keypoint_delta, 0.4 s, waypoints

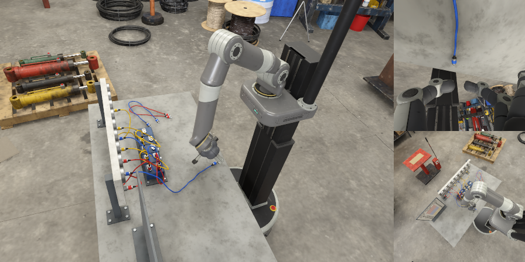R 164 1048 929, 30 84 46, -68 -14 72, 18, tips 0 -21 158, 30 124 157, 0 20 160, -30 125 157. Base. Camera 1989, 5 69 72, 100 -8 0

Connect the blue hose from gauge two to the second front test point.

R509530508503501495505501497t500499500i500500500m500500499 B500500500
